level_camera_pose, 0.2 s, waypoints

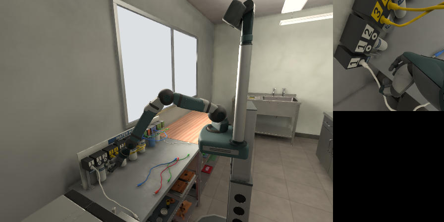R -402 586 856, -78 35 -51, 1 83 55, 16, tips 17 25 106, 17 69 108, 6 43 75. Base. Camera 768, -1 25 97, 100 4 0
R399647464422535449501583555016t500500500i500500500m500500500 B500500500

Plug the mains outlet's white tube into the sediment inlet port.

R407649458434543439486574566016
